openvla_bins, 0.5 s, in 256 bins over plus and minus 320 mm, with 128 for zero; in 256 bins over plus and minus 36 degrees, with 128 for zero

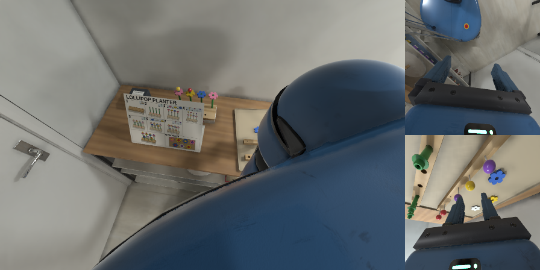R 386 -7 859, 29 18 94, -73 -60 34, 40. L -237 463 600, 0 50 87, -82 50 -29, 94. Base. Camera 864, 0 -50 -87

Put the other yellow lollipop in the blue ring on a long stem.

128 129 130 128 128 128 108 128 128 128 128 128 128 255 128 128 128
